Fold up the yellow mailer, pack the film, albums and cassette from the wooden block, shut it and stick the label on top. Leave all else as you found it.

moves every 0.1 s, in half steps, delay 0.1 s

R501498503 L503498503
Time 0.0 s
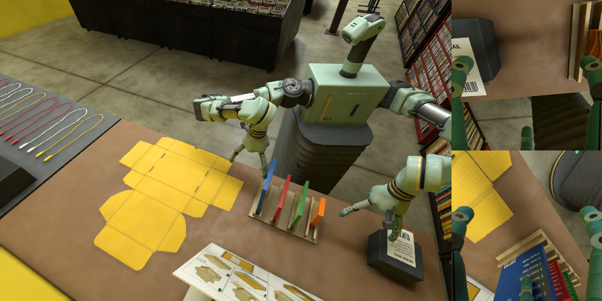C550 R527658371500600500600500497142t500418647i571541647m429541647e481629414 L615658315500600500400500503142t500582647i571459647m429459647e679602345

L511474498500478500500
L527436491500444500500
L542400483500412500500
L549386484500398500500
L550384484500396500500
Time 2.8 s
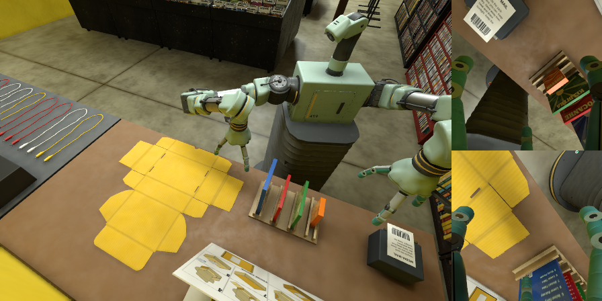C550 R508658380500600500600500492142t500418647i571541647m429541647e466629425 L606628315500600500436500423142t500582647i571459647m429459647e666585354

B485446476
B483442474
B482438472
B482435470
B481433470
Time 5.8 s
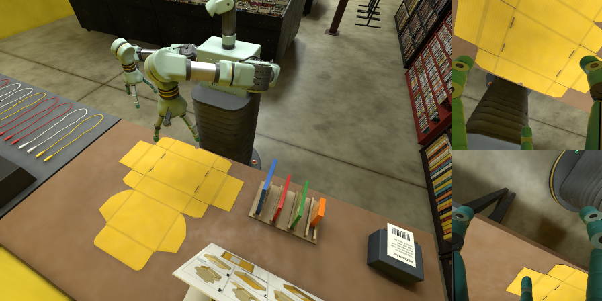C550 R388658476500600500591500458142t500418647i571541647m429541647e363629535 L458628381500600500413500450142t500582647i571459647m429459647e524585398

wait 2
R504504501e499508497 L504504501e493508502
R504518501e499522497 L504518501e494522500
R504536501e501538498 L504538501e494540498
R502552501e500550500 L504554501e497554497
R502558501e500556500 L504558501e497560497
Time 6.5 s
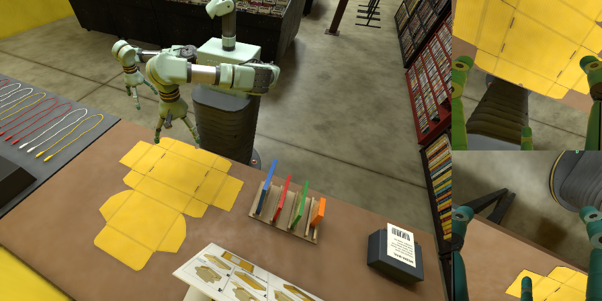C550 R389661477500600500591500458142t500418647i571541647m429541647e363632535 L458631381500600500413500450142t500582647i571459647m429459647e525588398

R502554501e500556500 L504552501e496556501
R504546501e499552496 L504544501e493552502
R504532501e498546493 L504534501e491544507
hold
R502504501
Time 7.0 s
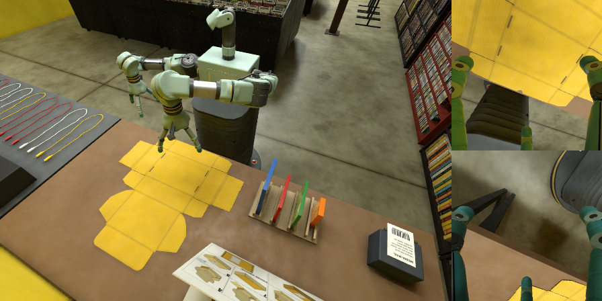C550 R389673476500600500591500458142t500418647i571541647m429541647e363643535 L458643381500600500413500450142t500582647i571459647m429459647e525599397

hold
hold
hold
hold
R511498453496500499500e494500453 L504504495503466503500
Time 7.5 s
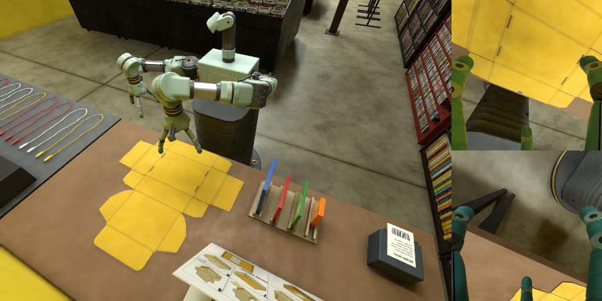C550 R388674476500600500591500458142t500418647i571541647m429541647e363644535 L458643381500600500413500450142t500582647i571459647m429459647e525600398

R518498404492500497500e492494412 L507510486508432507500
R522498363491500497500e493494374 L511520474511406510500
R523498355491500497500e500488377 L516528463511400510500
R523498355491500497500 L518536457511400510500
R523496360489500496500 L520538450511400510500
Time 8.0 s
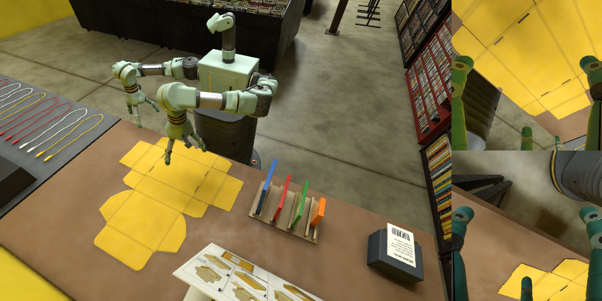C550 R392674453503600495591496458142t500418647i571541647m429541647e362643517 L459648376493600505452501412142t500582647i571459647m429459647e528606394

R523498360487500495500 L521546442511400510500
R523498360487500495500 L524556434511400510500
R522498357489500496500 L524560428511400510500
R522498357489500496500 L525562424511400510500
R522498357489500496500 L525560424511400510500
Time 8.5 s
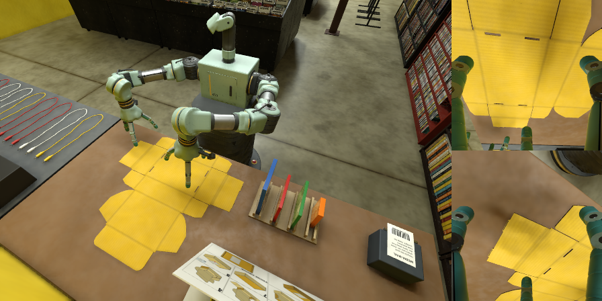C550 R396674422507599488590489459142t500418647i571541647m429541647e367644491 L463659362482598504526508404142t500582647i571459647m429459647e535619388

R523498360487500495500 L527560425511400510500
R523498360488500498500 L525560426510402512500
R523498360488500498500 L525558430509406510500
R522498357488500498500 L517540453506434506500
R521498367489500496500 L511518476503466503500
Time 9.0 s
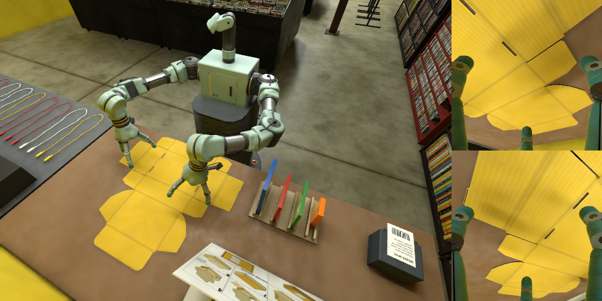C550 R401674390510598481590483460142t500418647i571541647m429541647e379643468 L468673345474597495583519447142t500582647i571459647m429459647e541632385

R514498409491500497500
R507498458
hold
hold
hold
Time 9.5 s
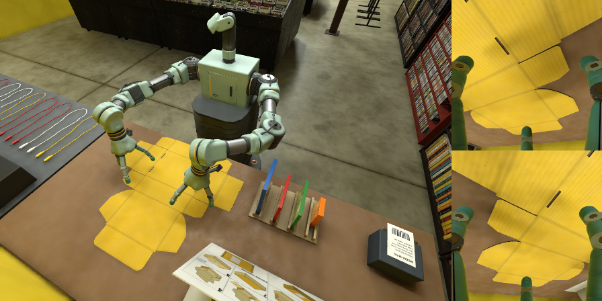C550 R403674374511596476590480461142t500418647i571541647m429541647e390641455 L469674343474596494587520455142t500582647i571459647m429459647e541634384

hold
hold
R501496503 L499498504
R503494503
hold
hold
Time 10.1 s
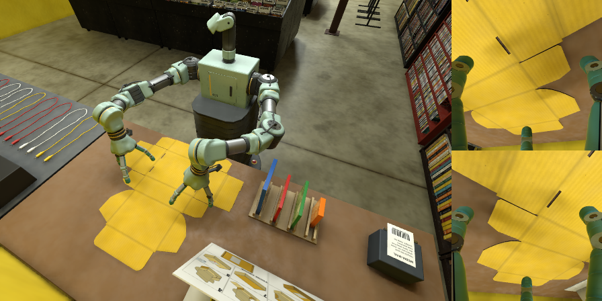C550 R403674374511596476590480461142t500418647i571541647m429541647e390641455 L468674343474596494587520454142t500582647i571459647m429459647e541634384

L501498503
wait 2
R508522503 L504534508
R516546504 L505566515
R522560504 L506572530e521562495
R526552505 L501544539
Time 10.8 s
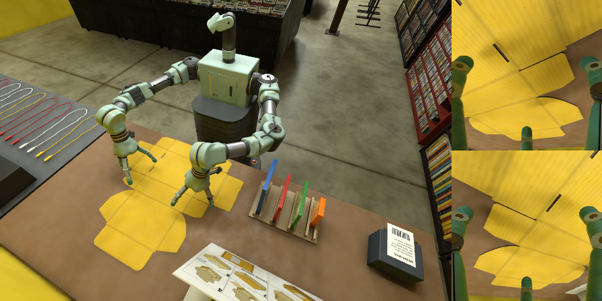C550 R405679375512596476590480461142t500418647i571541647m429541647e390643455 L468681344474596494587520454142t500582647i571459647m429459647e542637384

R528532512 L500516534
R529516521
R521504518
Lt500498501
hold
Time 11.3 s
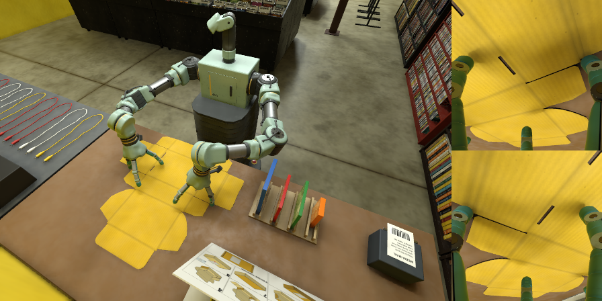C550 R410685377511596476590480461142t500417646i571541647m429541647e389650457 L468685349474596493587520454142t500583646i571459647m429459647e546643384

hold
Rt500502501 Lt500498501 B499499500
Lt500497501 B492496500
B480489500
R501500509499500497500t500502501 B466481500
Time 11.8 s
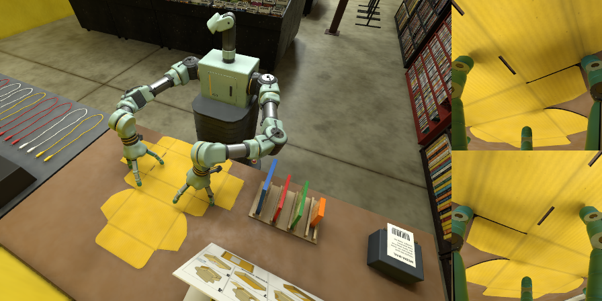C550 R410685378510597476590481461142t500417646i571541647m429541647e389650458 L468685350475597493587519454142t500584646i571459647m429459647e545642385

Lt500495502 B455474500
R495500513 Lt500494502 B449471499
B449471499
Rt500501500 Lt500496501 B454474499
B464480500
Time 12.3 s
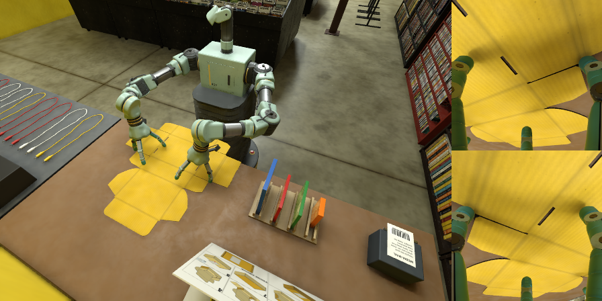C550 R407684407511596475590480461142t500418647i571541647m429541647e386650483 L466685378475596493587519454142t500581647i571459647m429459647e543643409

B478487500
hold
Lt500499501
hold
Lt500500501
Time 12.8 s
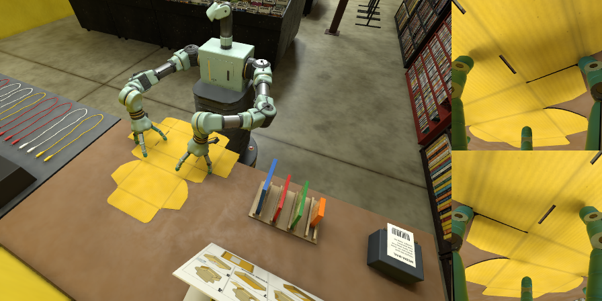C550 R407685415511596476590480461142t500417646i571541647m429541647e386650494 L465685386475597494587520454142t500581647i571459647m429459647e541643421

hold
hold
hold
Lt500500499
Rt500503501
hold
